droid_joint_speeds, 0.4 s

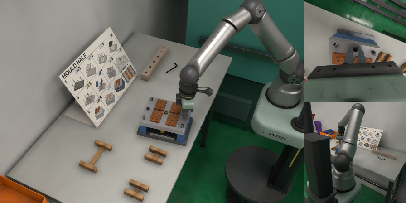R joints -13 37 47 97 -30 60 -136, 409 384 977, 0 1 -100, -44 90 0, 12. Torso joints 510. Base. Camera 140 1263 1991, 30 -63 -72, -90 -43 0

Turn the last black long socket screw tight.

[-0.30, -0.15, -0.45, 0.00, 0.31, -0.10, 1.72, 1.00, 0.000, 0.000, 0.000, 0.000]
